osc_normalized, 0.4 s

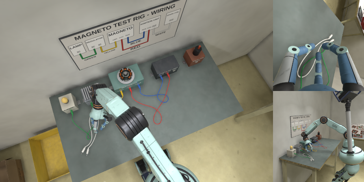R 392 265 890, -60 36 -71, 15 93 34, 23, tips 0 -20 146, 17 9 147, -17 10 147. Base. Camera 179 115 2003, 29 -13 -95, -38 -93 1

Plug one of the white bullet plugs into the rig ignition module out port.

[-0.087, 0.147, -0.132, 0.001, -0.003, 0.047, 0.67, 0.000, 0.000, 0.000, 0.000, 0.000, 0.000, 0.000, 0.000, 0.000, 0.000, 0.000, 0.000]
